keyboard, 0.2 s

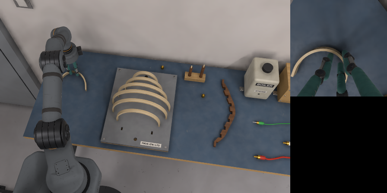R -389 1384 887, 0 100 -1, 23 1 97, 28. Base. Camera 1400, 0 88 47, 100 0 0

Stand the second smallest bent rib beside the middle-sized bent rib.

> f7
